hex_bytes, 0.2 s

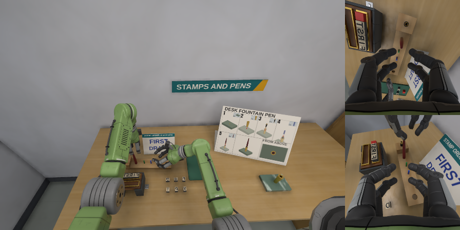R -79 672 426, -81 57 16, 19 0 98, 25, tips 18 -21 147, 18 20 147, -18 21 147, -18 -21 147. L -200 644 468, 0 100 1, -23 -1 97, 26, tips 18 21 147, 18 -21 146, -18 -20 146, -18 21 146. Base. Camera 800, 0 66 75, 100 0 0

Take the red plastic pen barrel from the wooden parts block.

7FE8007FC800800800CC18008008008008008008008008008008008008057ED8B1800800800CAC800800800800800800800800800800800800800800800
